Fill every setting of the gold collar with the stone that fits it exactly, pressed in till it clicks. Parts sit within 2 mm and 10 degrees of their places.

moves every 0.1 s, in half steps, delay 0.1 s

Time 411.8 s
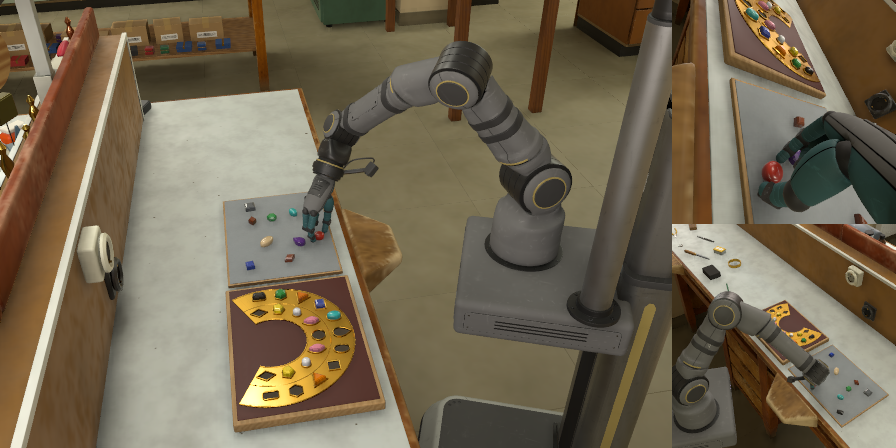C535 R488699528500600500441500420014t513521604i513558606m505536562e550608510

Rt500504500i500494500
Rt500504500i501493499
Rt500499500i500496499
Rt500504499i501493498m500500499
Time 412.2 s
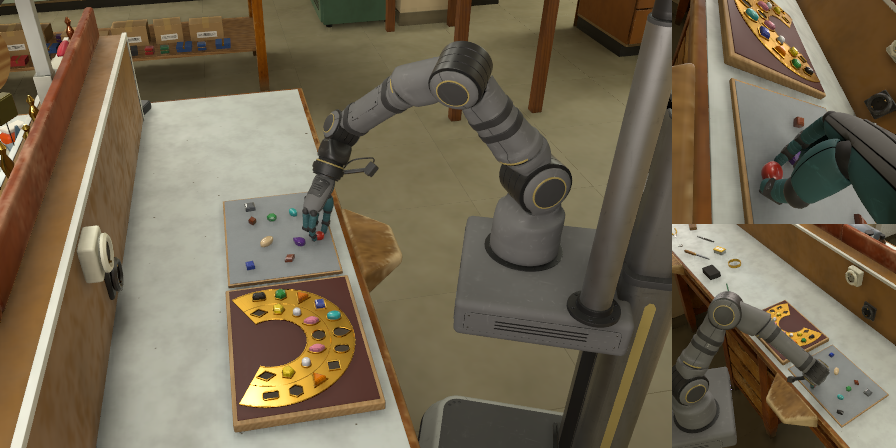C535 R488699528500600500441500420009t513523605i513554606m505536562e550608510

Rt501506498i501492498m500500497
Rt501507498
Rm500500497
Rm500500497
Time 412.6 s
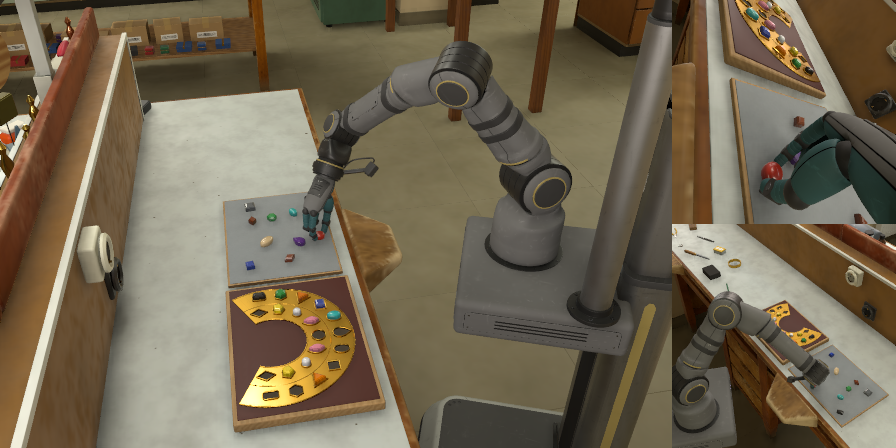C535 R488699528500600500441500420009t513523604i513553606m505537559e550608510

Rt500506499
Rm500500497
hold
hold
R501482502
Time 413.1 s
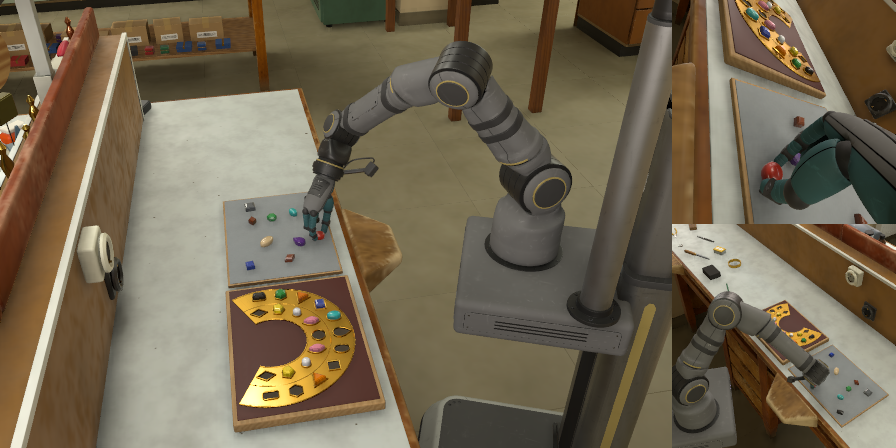C535 R488699528500600500441500420009t513523604i513553606m505537556e550608510

R500464500
R499454487500502500500
R501458473500506500500
R502466448500510500500
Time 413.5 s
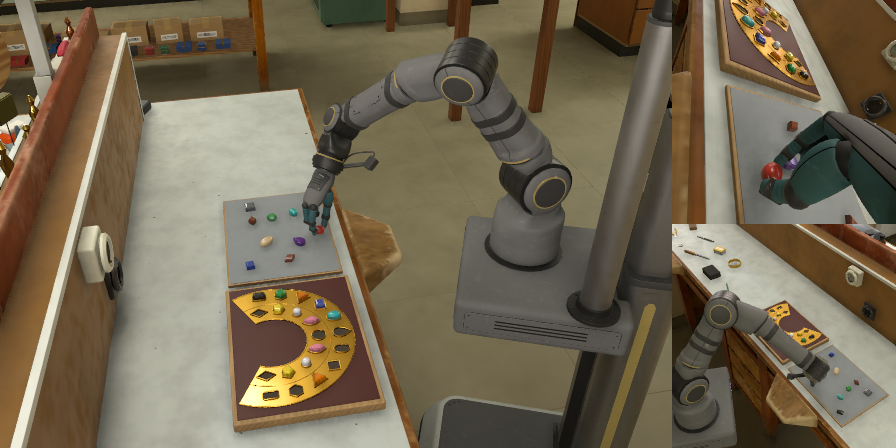C535 R488693527500600500440500420009t513523604i513553606m505537555e555605509

R501470427500514500500
R503480406500514500500e557476480
R502488391499514498500
R502496382497514499500
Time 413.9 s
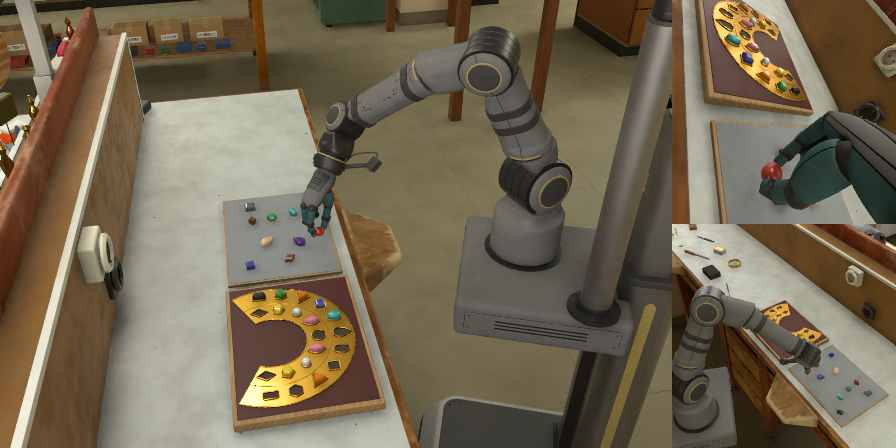C535 R489689514500600501434500425009t513523604i513553606m505537555e564600506

R503498379498514501500
R503500379500514500500
R503500379500514500500
R503500379500514500500
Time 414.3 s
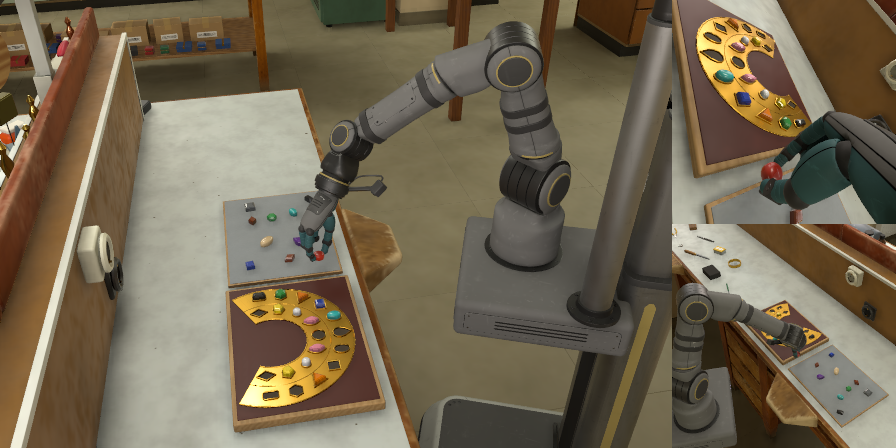C535 R489689493500600500428500431009t513523604i513553606m505537555e571598505

R503498379498516501500
R502500380498516501500
R502504382498514501500e505508454
R503508393500514500500
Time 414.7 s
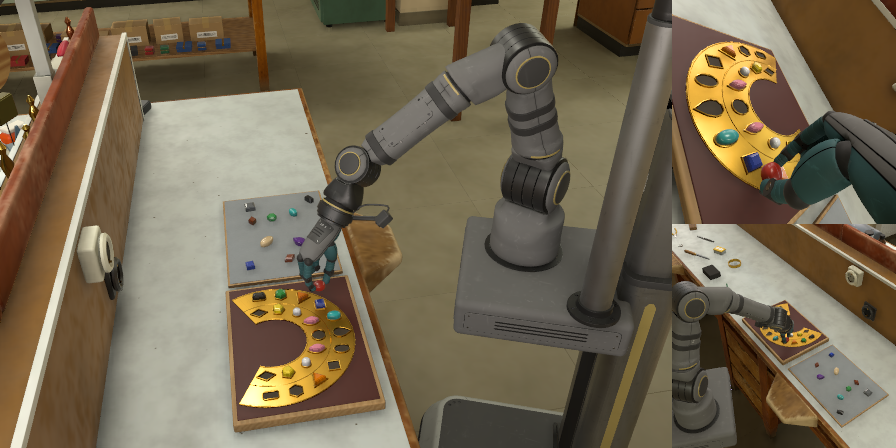C535 R490689471500600500421500438009t513523604i513553606m505537555e572599499

R503510406500514500500
R502512433498512501500
R501510455498510501500
R501506478
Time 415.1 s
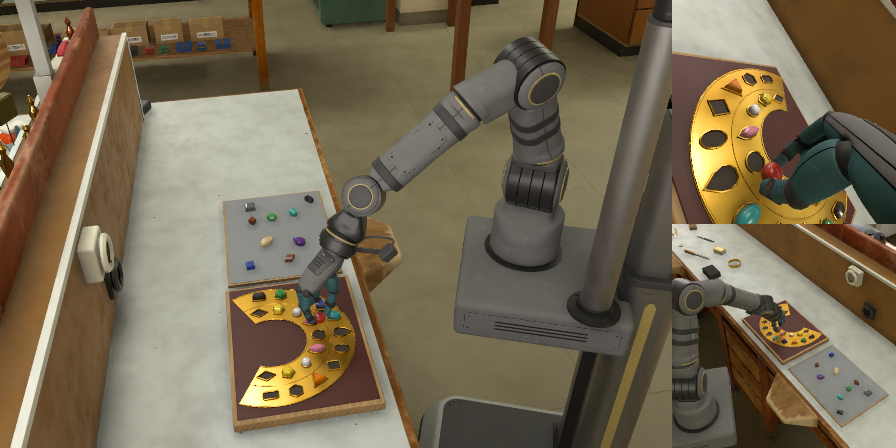C535 R490691456500600500417500444009t513523604i513553606m505537555e573601491

hold
hold
hold
hold
hold
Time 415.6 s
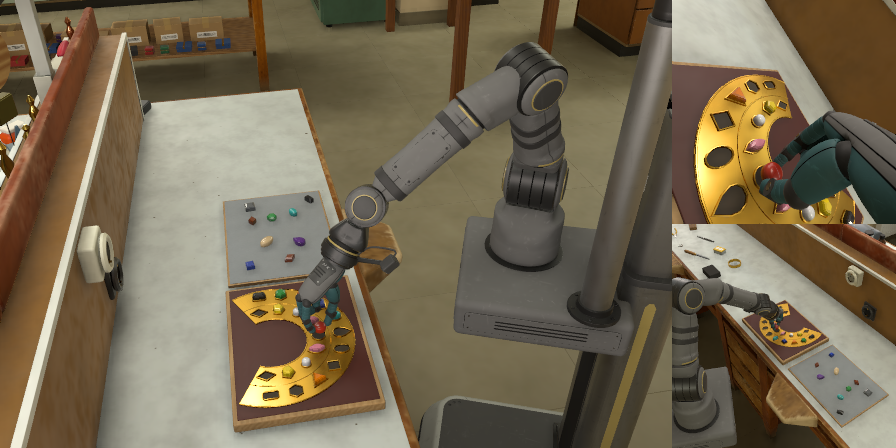C535 R490692453500600500416500446009t513523604i513553606m505537555e573602490

R499500503
R500500504
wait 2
R499498503
Rt502507498i501494498
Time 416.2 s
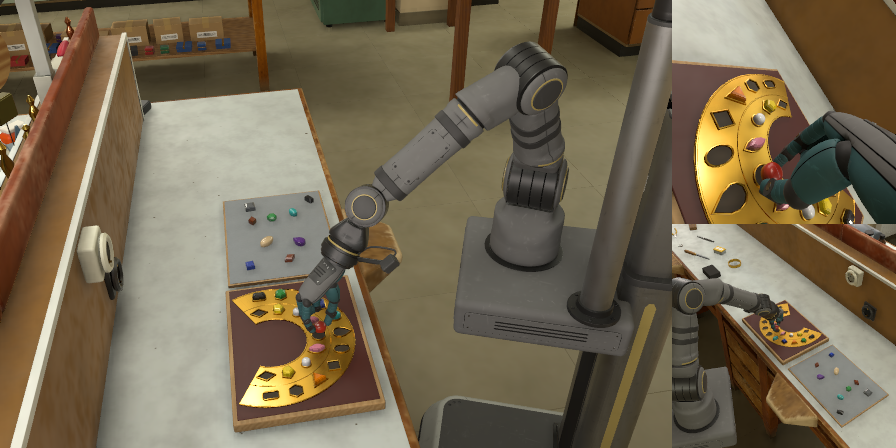C535 R490692454500600500416500446009t513523604i513553606m505537555e573601490

hold
R498502501501502502500
R496508500503502501500
R496512500503502501500
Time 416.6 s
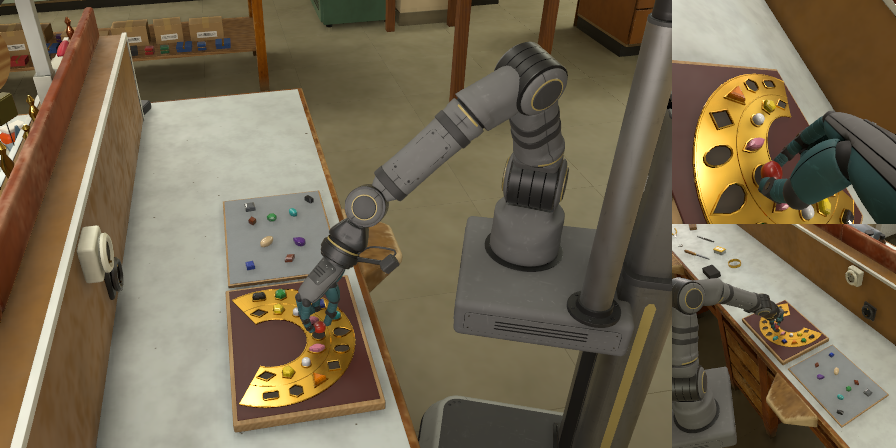C535 R490692454500600500415500447008t514524604i513553605m505537555e573602490

R496514500t499506499
R498512501
R499512503
hold
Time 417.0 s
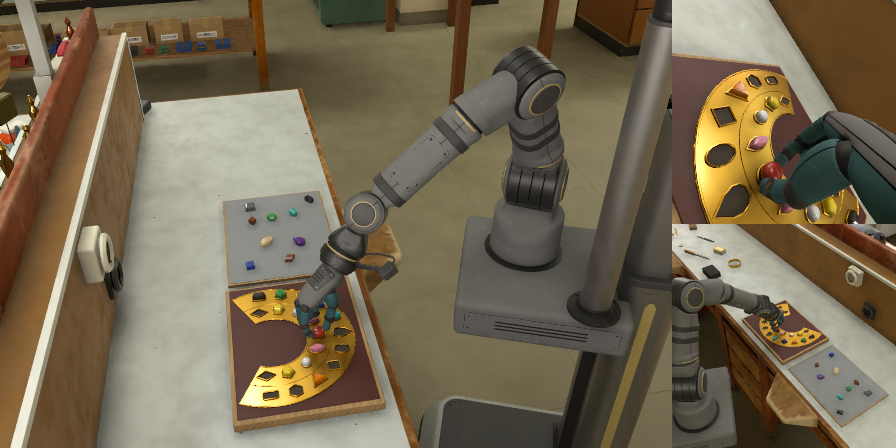C535 R489695453499600501415500447009t513523604i513553605m505537555e572603489

hold
R499502503
hold
hold
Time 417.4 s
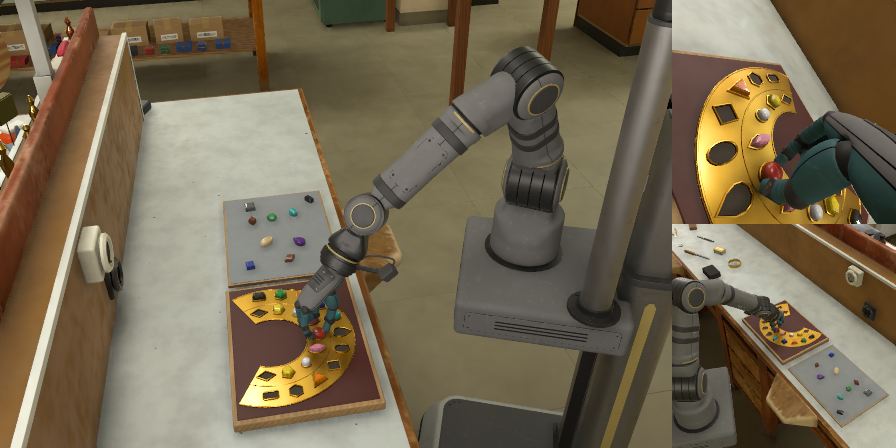C535 R489695453499600501415500447009t513523604i513553605m505537555e571603489

hold
R499498503t500503499i500497499
Rt500499500i500499500
R501496502i500501500
Rt500499500i500502500
R502494504t500498500i500502500
R501492502t500497500i500503500
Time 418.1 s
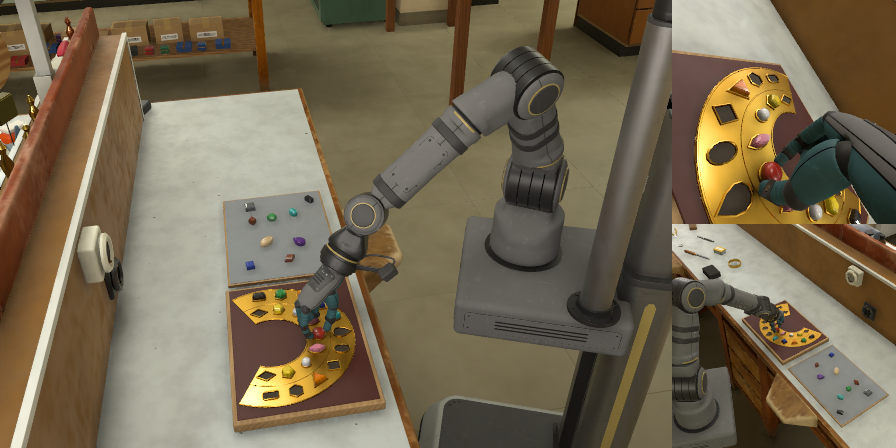C535 R490695453499600501415500447011t513521604i513555605m505537555e571603489

R499480503502500495500t500496500i500505500m500500502
R501472502504500489500t500498500m500500504
R513476514507500486500i500503500m500500504
R526486523507500486500m500500504
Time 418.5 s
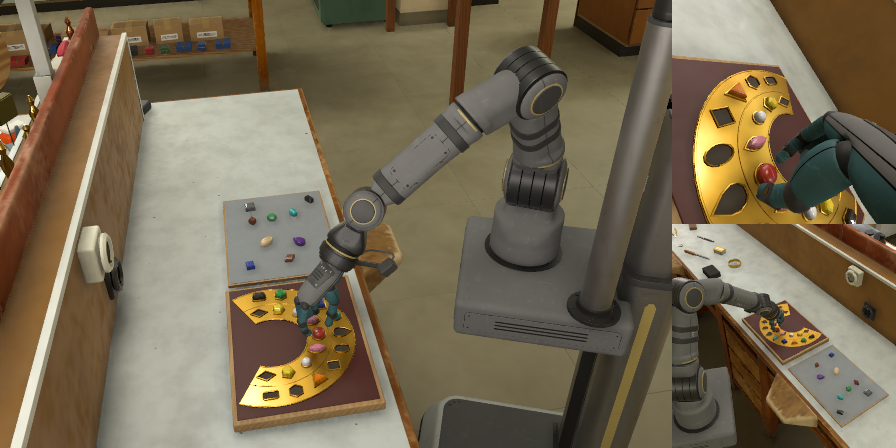C535 R490691454503600503415504447017t513518604i513559605m505536558e573602488

R524496524506500489500
R514498516m500500502
Rm500500502
hold
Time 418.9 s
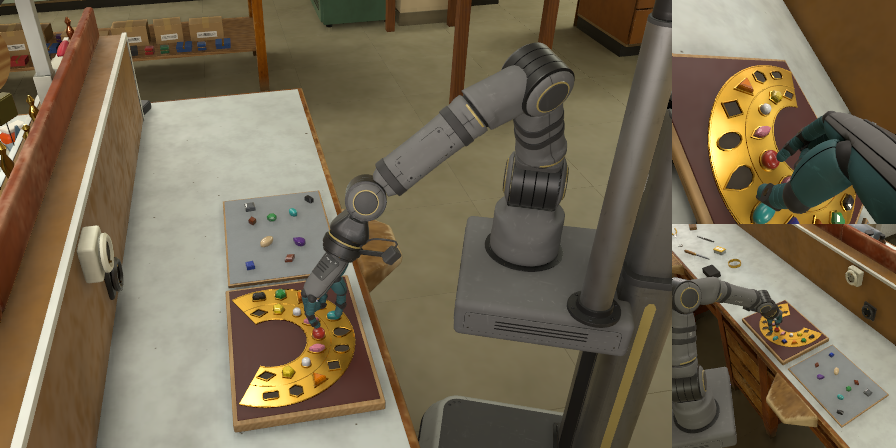C535 R494691457509599506416511447017t513518604i513560605m505536561e575601489

hold
R499504503
R501508502
R501514502
R498514501
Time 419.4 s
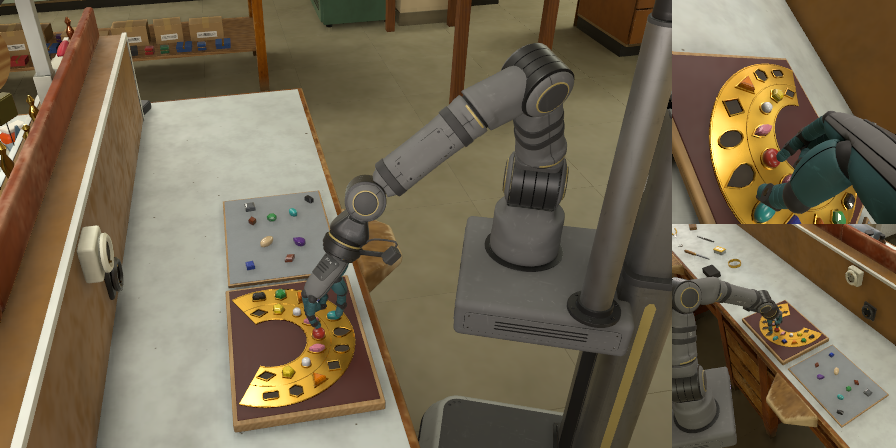C535 R494692457509599506416511447017t513518604i513560605m505536562e575602489

R498516501
R501520502500500500500
R501522502i499503501
R502522504
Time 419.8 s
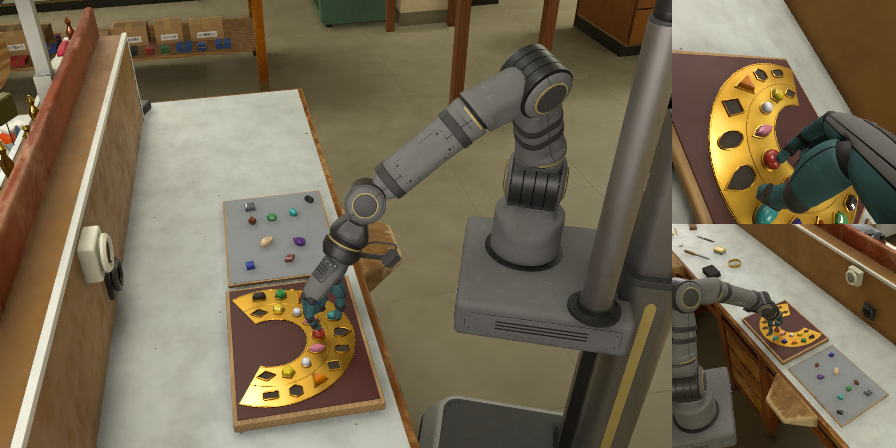C535 R493692456508600505416509447016t513518604i513557604m505536562e574602489

Ri499505501
hold
Ri499507502
R504520505i499508502
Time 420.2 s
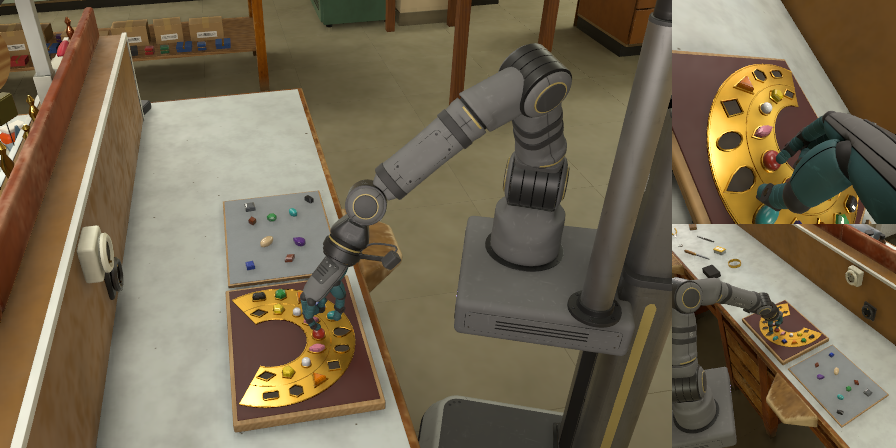C535 R493692456507600504415508447016t513518604i513557604m505536562e574602489

Ri499509502
R504518505t500502500i499504502
R504502505t500504499i500501501
R503486507t500507499i500498500m500500498e513500494
R500480518t500506499i500496500m500500497e512496503
R494480534
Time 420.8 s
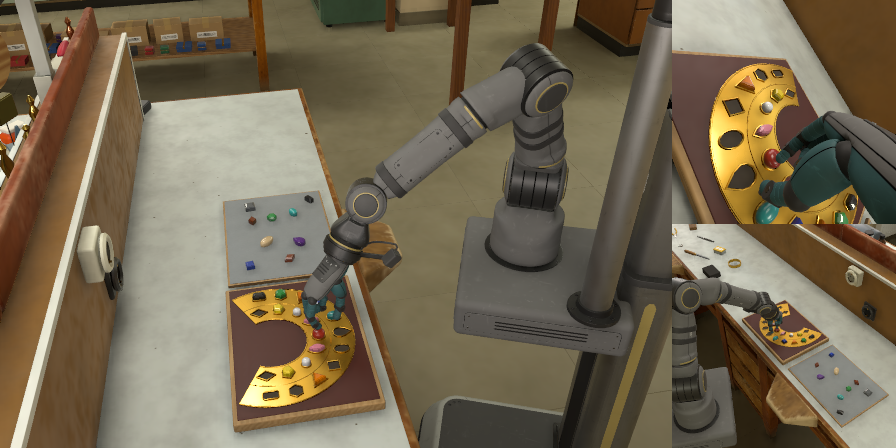C535 R493691457508600505416510447009t513524604i513556605m505536561e575602489

R488486559500500500500t500497501i500502501m500500502
R483490583499498503500m500500502
R477492608497498504500
R474494625497498504500m500501501
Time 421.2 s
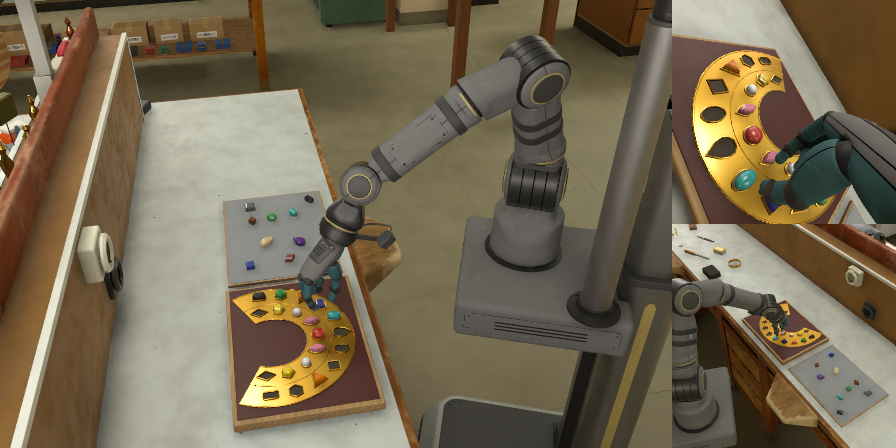C535 R491689470507600505416508446012t513522604i513557605m505536562e574599496

R472498634t500499500
R473500636499500503500
R472500634499500503500e470504516
R472500634497498504500e463510511
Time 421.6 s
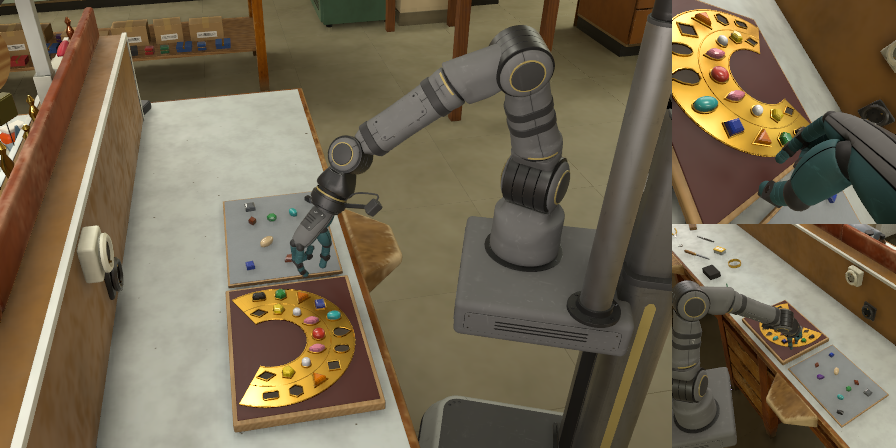C535 R486689493505600503416506446014t513521604i513558606m505537562e570599502

R472500634e453514509
R473500636497498504500e447520514
R473500636e441524516
R473500636500500504500e435530521
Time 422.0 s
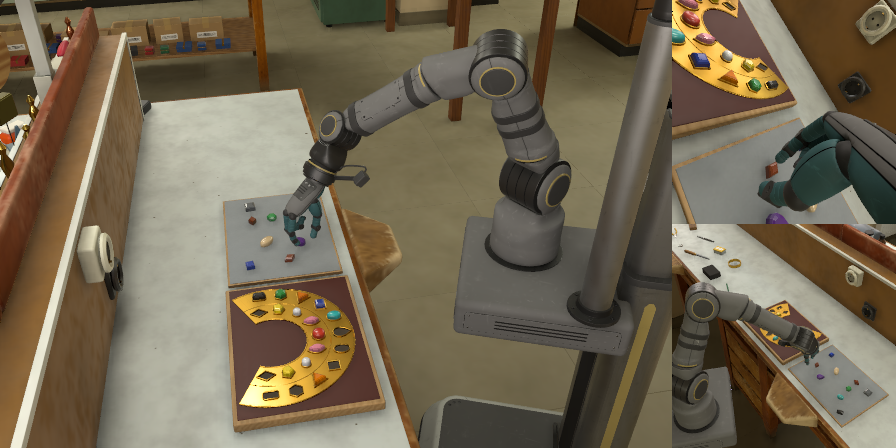C535 R481688517504600502417504445014t513521604i513558606m505537562e561602504

R470504635500500504500
R471508633498498505500
R475516622
R480520604
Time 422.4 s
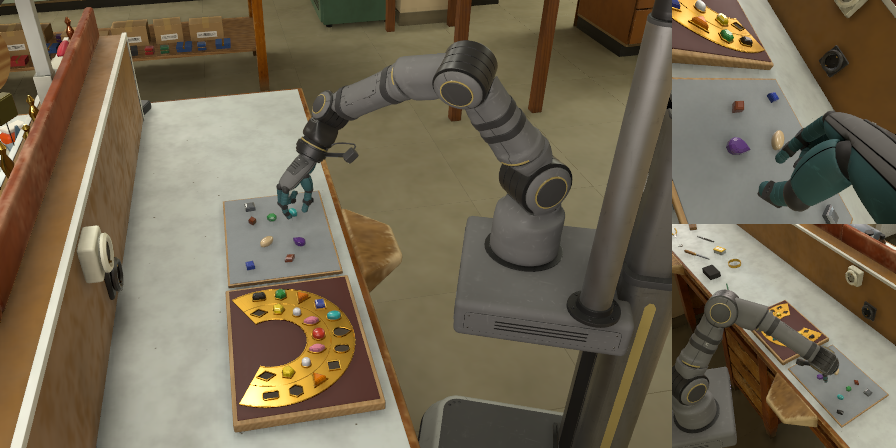C535 R476690539502600501417502444014t513521604i513558606m505537562e549609510

R485522577499500503500
R490522553
R496514529499500503500
hold
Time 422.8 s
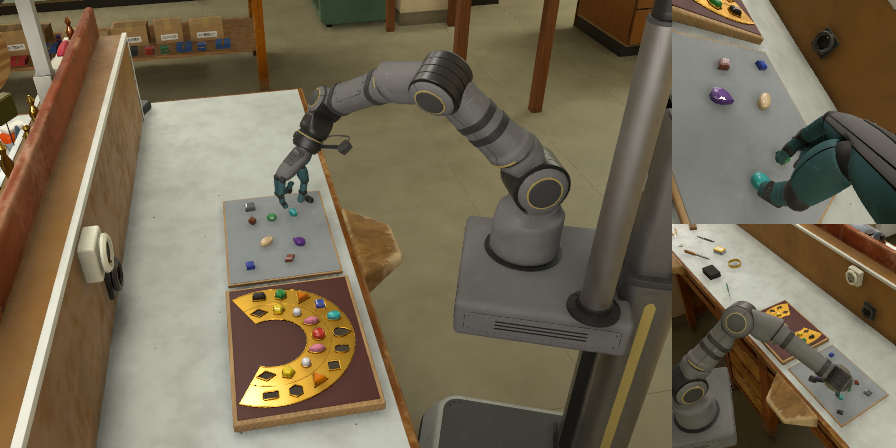C535 R474693551501600500417500444014t513521604i513558606m505537562e543614516

R499500503
hold
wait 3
R502500499
hold
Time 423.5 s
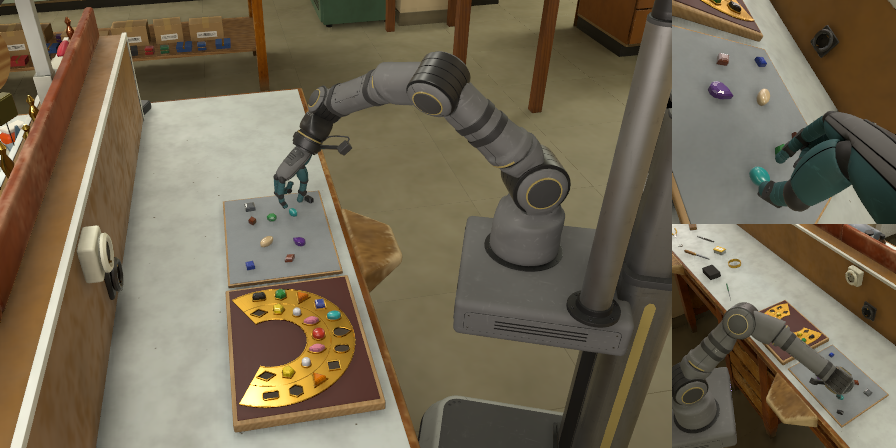C535 R474694551500600500417500444014t513521604i513558606m505537562e543614517

hold
hold
R500508500
R498518501
R498524501500498500500
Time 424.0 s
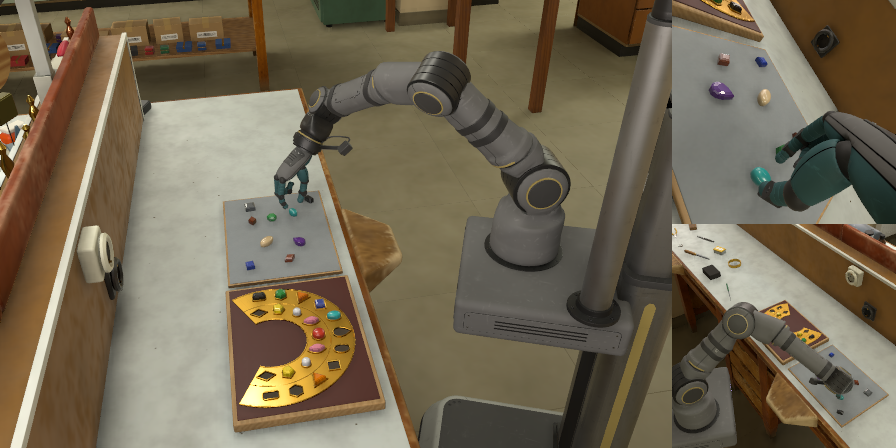C535 R474694550500600500417500444014t513521604i513558606m505537562e542615517

R500524500
R500520500
R501514502
R501508502
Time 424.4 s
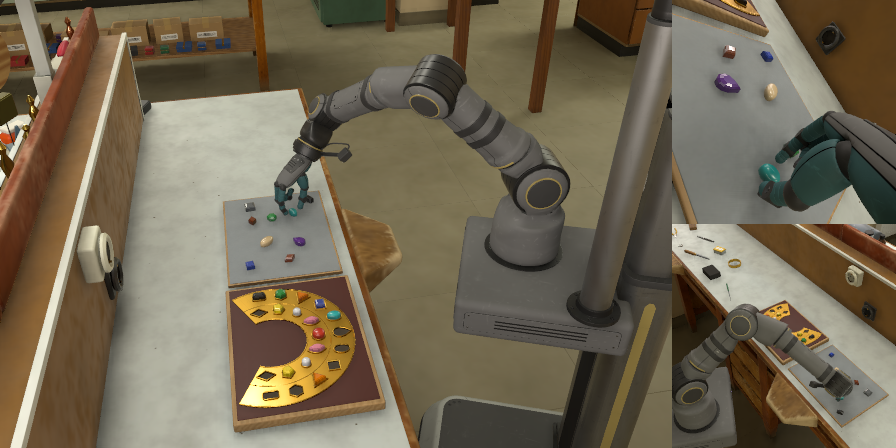C535 R474698550500600500418500443014t513521604i513558606m505537562e541616517

hold
hold
Rt500503500i499497500
Rt500505500i500495500
Rt500505500i500494500
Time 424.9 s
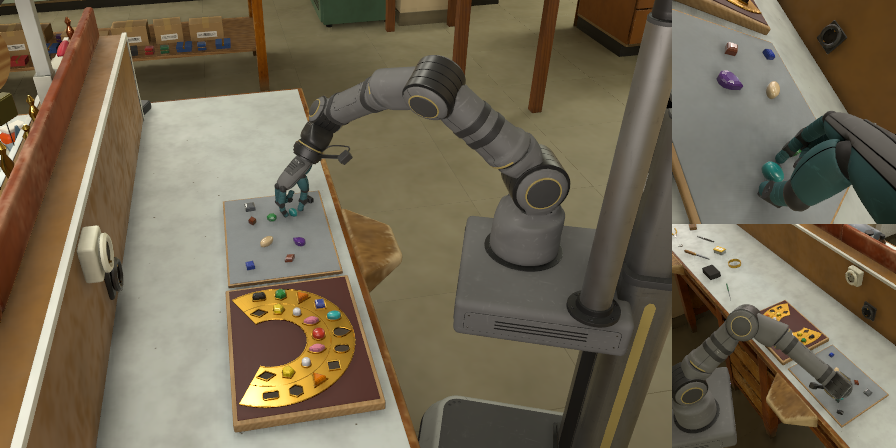C535 R474699550500600500418500443012t513522604i513557606m505537562e541616517

Rt500504500i501493500
Rt500504500i501493500
Rt500504500i501493499
Rt500503499i500495498
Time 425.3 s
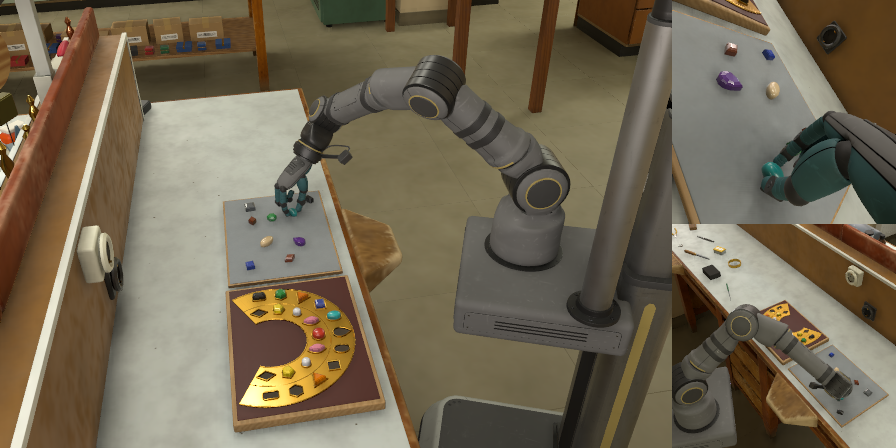C535 R474699550500600500418500443006t513526605i513552607m505537562e541616517

Rt501506498i501492497m500500498
Rm500500497
Rt500508498i501492498
Rm500500497
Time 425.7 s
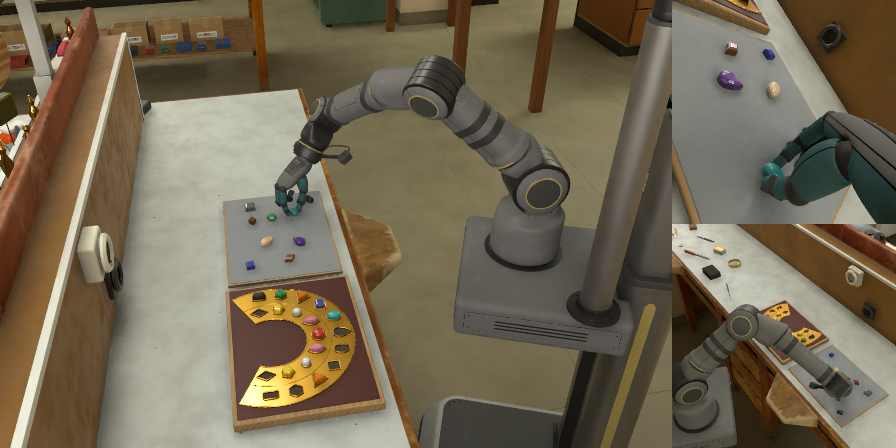C535 R474699550500600500418500443005t513526605i513551606m505537560e541616517

hold
hold
R499482503t501507498m500500497e503498492
R500464500
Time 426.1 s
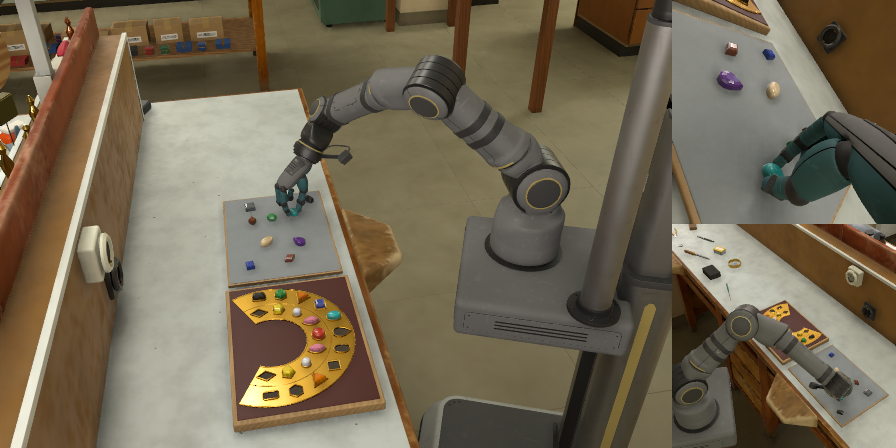C535 R474699550500600500418500443005t512526605i513550606m505537558e541616517

R502454486500492500500t501506498i501494498
R507458468500484500500t501505499i501495499
R514466445500474500500m500500501
R520470420500468500500
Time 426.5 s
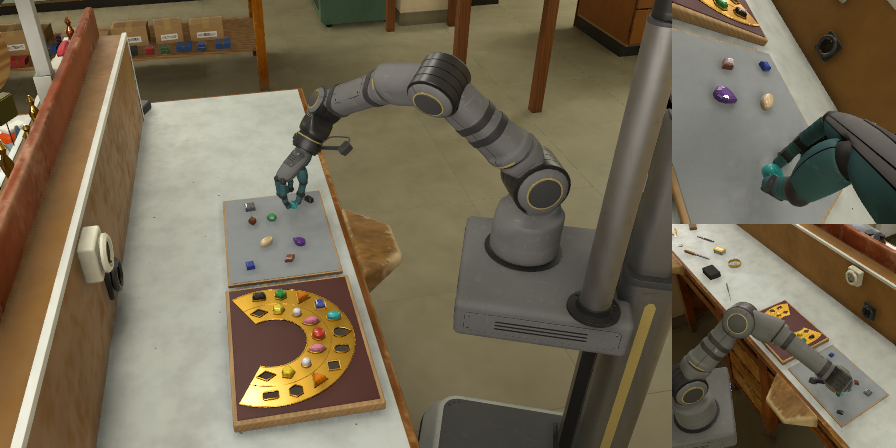C535 R474692547500600500421500439005t513526605i513551606m505537556e544613515

R526478395500464500500
R530488380500464500500e540470462
R533496372499464498500
R532500370499464498500
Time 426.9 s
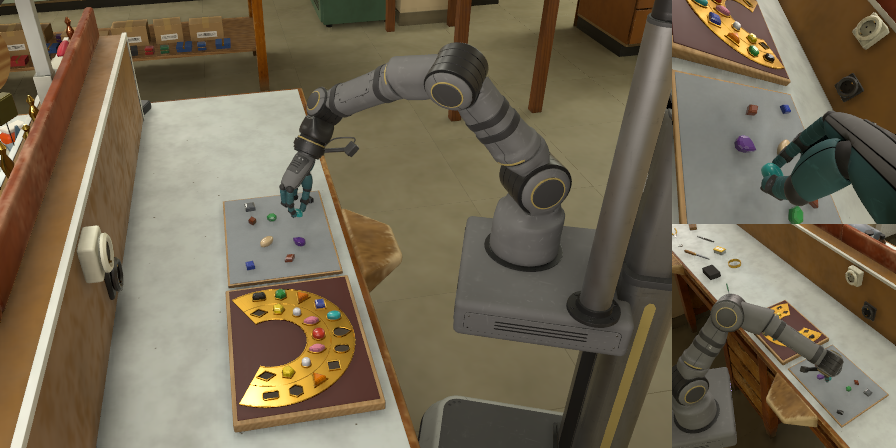C535 R479689529499600501436500423005t513526605i513551606m505537557e551607509

R533500368497464499500t501507498i501493498
R531500368500462500500
R533498368500462500500t501508498i501492497m500500499
R531498368500462500500t501507498
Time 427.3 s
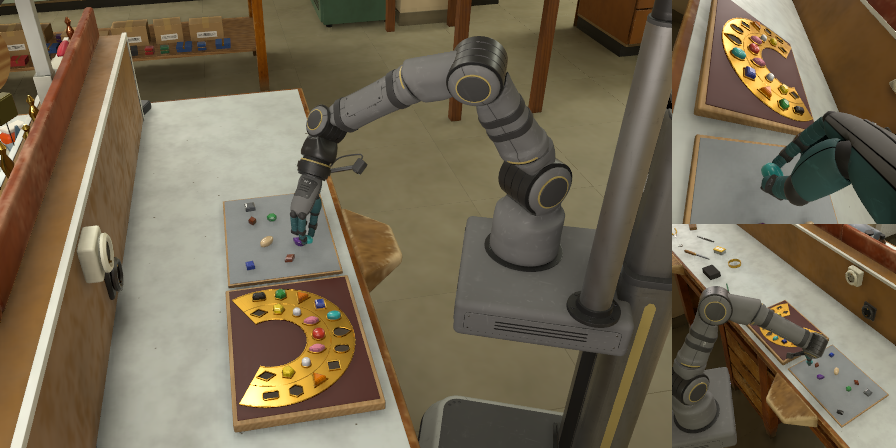C535 R485689506499600501454500411005t513527604i513551606m505537557e558603504

R534498369499464498500t500505499i500494498e520494473
R532500370497464499500e514498469
R533500368497464499500i501495499m500500501e512502468
R532500370497464499500
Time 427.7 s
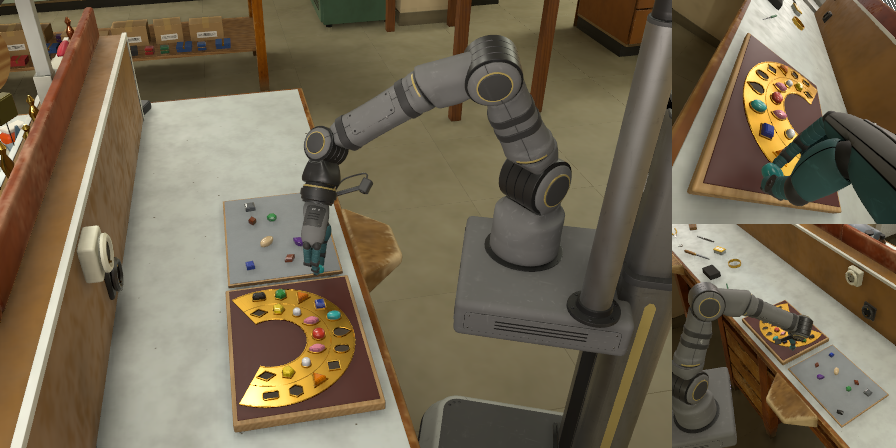C535 R491689482500600500475500403005t513526605i513550606m505537556e562603500

R532502370500464500500
R531504373500464500500
R529508383500464500500
R525510398498464501500
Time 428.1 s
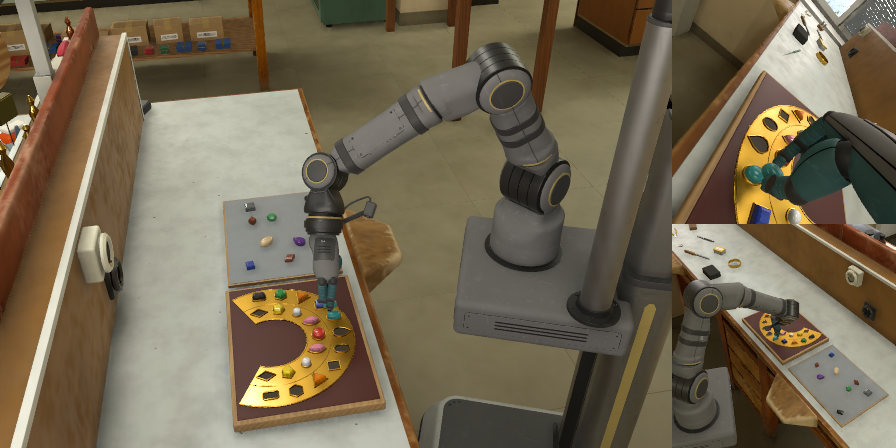C535 R496689459500600501497501400005t513526605i513551606m505537557e561605494

R518512425498468501500
R512512450498474501500
R507508477499484498500
hold
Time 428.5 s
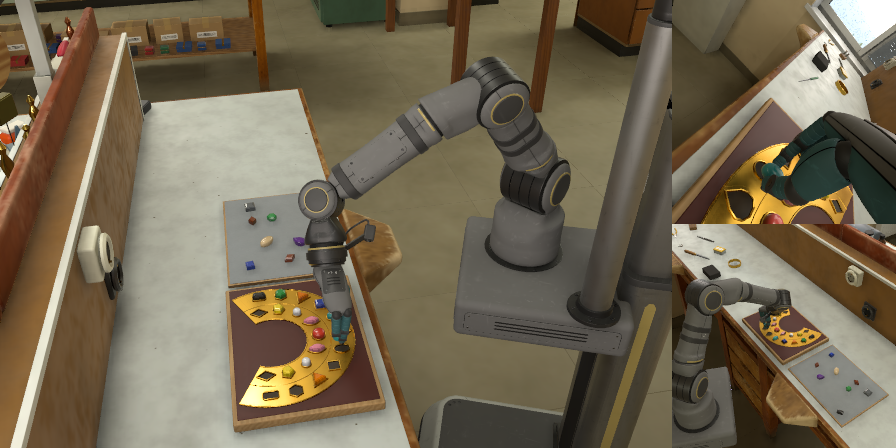C535 R500691446500600500516500401005t513526605i513551606m505537557e559608489

hold
R499498503498500501500
hold
hold
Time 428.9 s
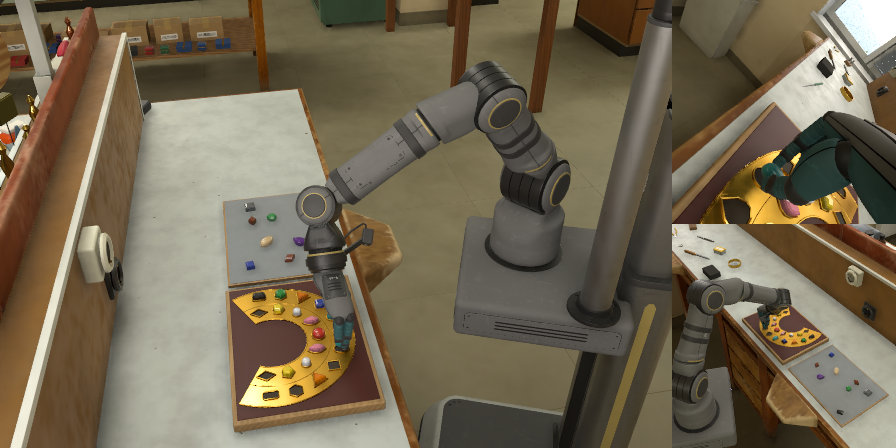C535 R500692445500600500518500402005t513526605i513551606m505537557e559608489

R499504503
R499508503499500498500
R499512503
R498512501e495508489
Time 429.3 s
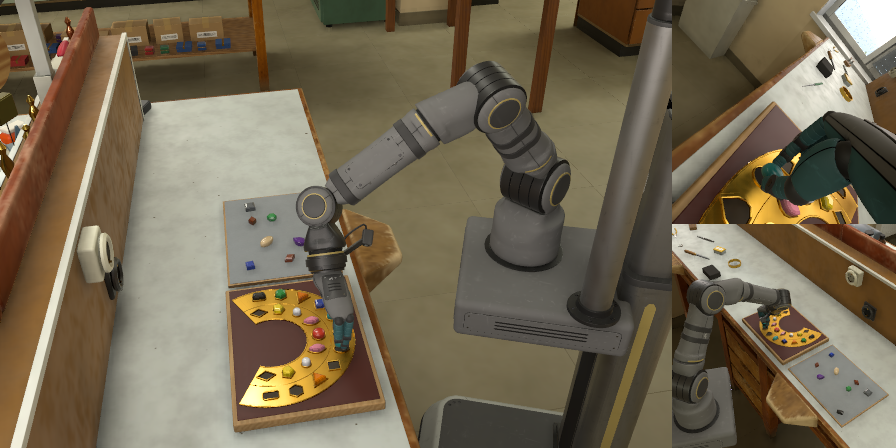C535 R500693445500600500518500402005t513526605i513551606m505537557e558609489

R500512500
R501512502
hold
hold
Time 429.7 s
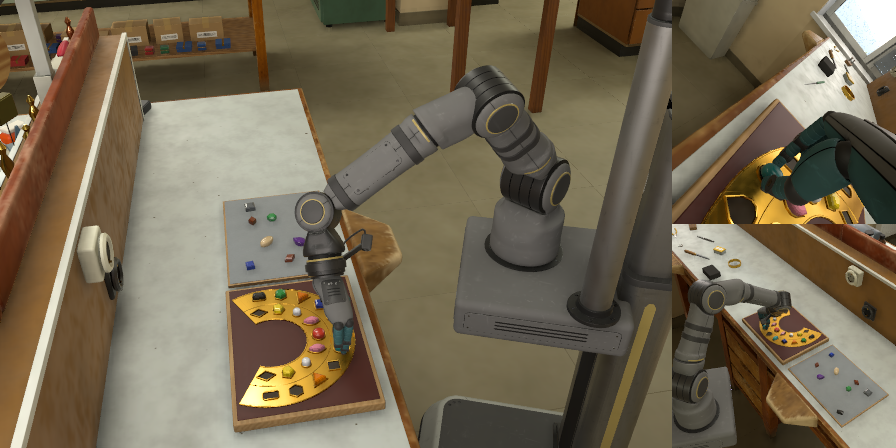C535 R500695445501600499518499402005t513526605i513551606m505537557e557610488

hold
Rt501505499i500496499
R499498503t500502500i500499500
Rt500499500i500501500
R499496503t500498500i500501500
R499496503t500498500i500502500
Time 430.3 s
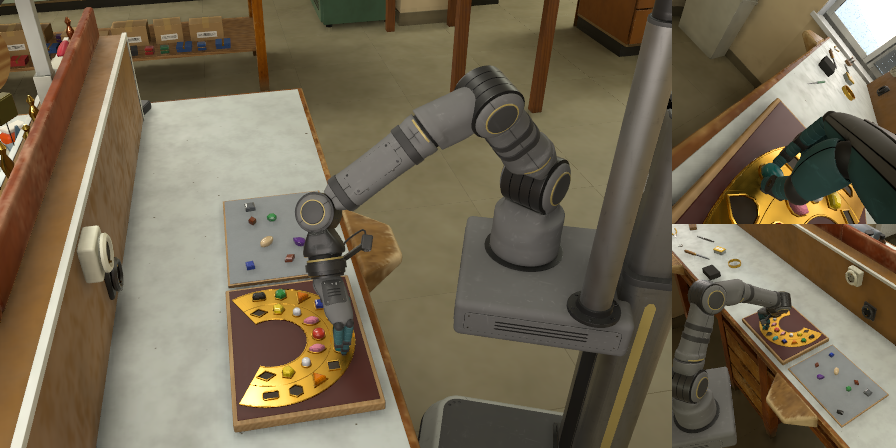C535 R500695445501600499518499402007t513525605i513552606m505537557e557609488

R499492503t500497500i500502500
R501482502505500502500t500495500i500507500m500500501
R499472503512500503500t500496499i500506499m500499503
R496474515517500503500t500498499m500499503
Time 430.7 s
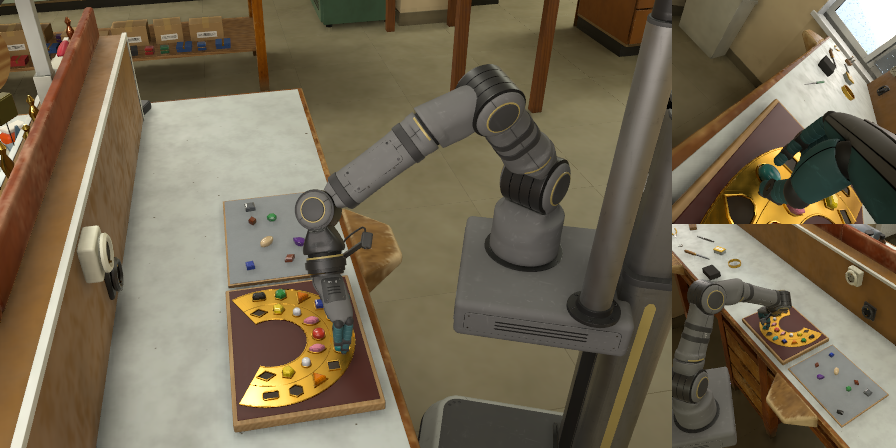C535 R500692446500600502518502402014t513521605i513557606m505537558e559609488

R490484527517500503500i499501500m500499503
R492494526512500503500m500500502
Ri500499500m500500502
hold
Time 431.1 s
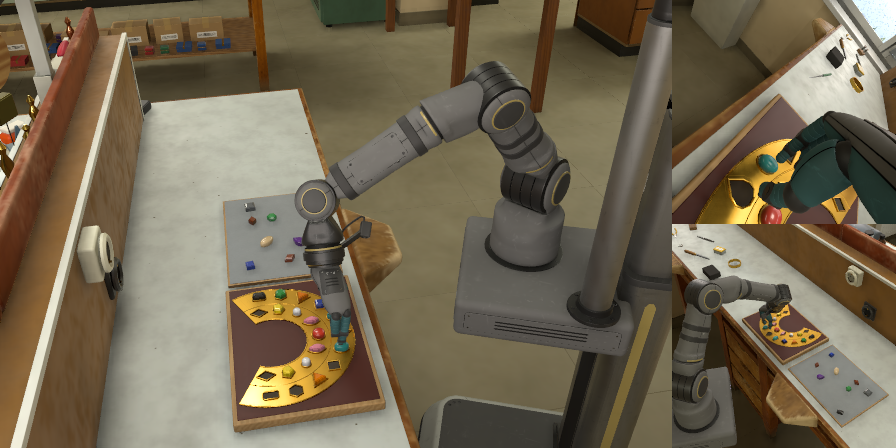C535 R498691449498599510518511402014t513520604i513558606m505536561e560608488

hold
Rt500500501
R499500503
R499504503t500501500
R498510505
R500514504
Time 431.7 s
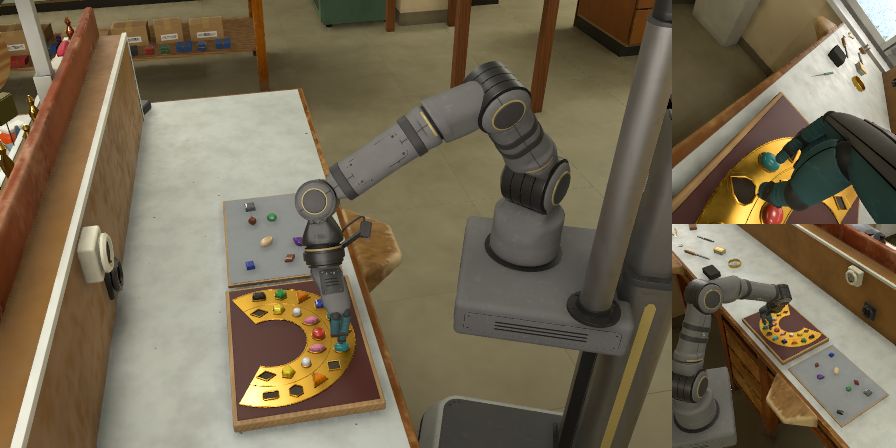C535 R498691449498599511518511402013t513521604i513558606m505536562e560608488

R499514503
R499516503
R499520503
R498522505i499502500
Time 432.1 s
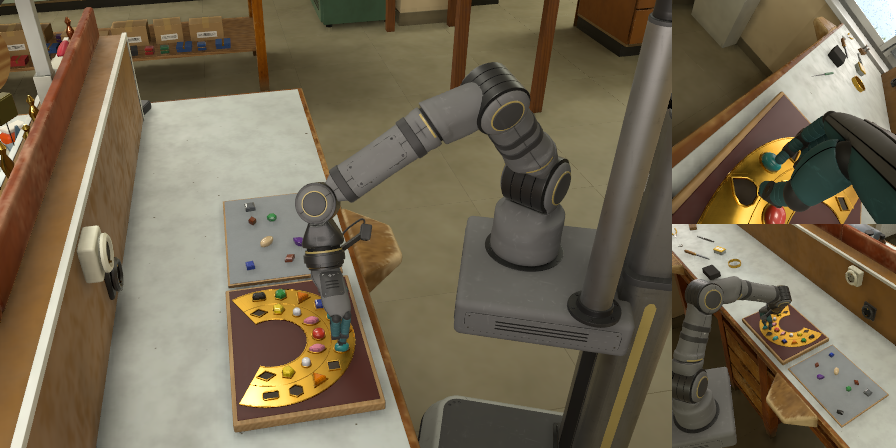C535 R498692449498600510518510402012t513521604i513556605m505536562e559608488

R498522505
Ri499504501
hold
Ri499505502
Ri499506502
Ri499507503
R497518508t500497500i499510503
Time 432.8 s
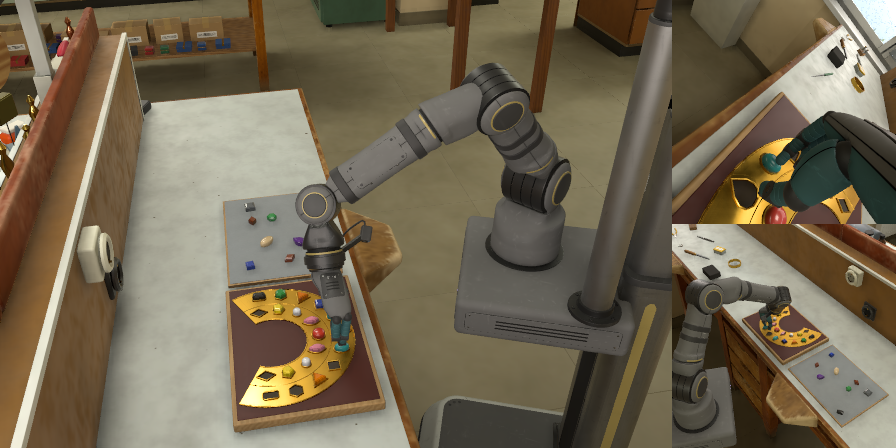C535 R499692449498600509518509402012t513521604i513555604m505536562e559609488

R497502508i499511503
R497486508t500498500i499512502
R494482516502504499500
R491482528500508500500i500508500
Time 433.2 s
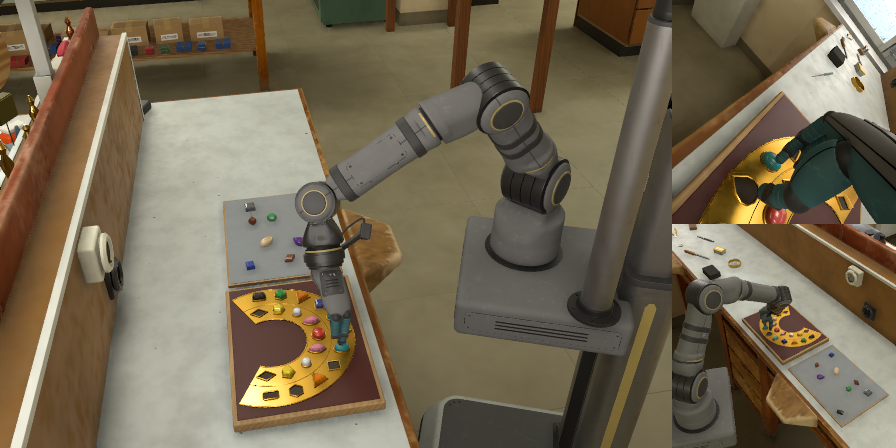C535 R498691450498599510518510402018t512519604i512563607m505536562e560608489

R486486555498512501500i500497499
R481488577496514500500i500494499e501488522
R477492597496516500500i500494499
R473496612496518500500
